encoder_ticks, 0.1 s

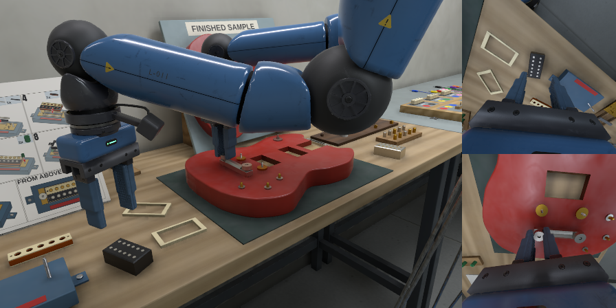R joints -37 39 48 0 -87 -58, 534 129 80, 0 0 -100, -100 -9 0, 21. L joints 33 13 93 0 -106 -19, 446 450 103, 0 0 -100, -24 97 0, 48. Torso joints 805. Base. Camera 13 624 340, 67 -66 -35, -71 -70 -5
1625,2490,2592,2050,1060,1390,21,2420,2199,3103,2048,840,1836,48,805,0,0,2048

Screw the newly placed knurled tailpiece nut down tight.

1625,2494,2584,2051,1065,1703,12,2420,2200,3101,2048,841,1836,48,804,0,0,2048
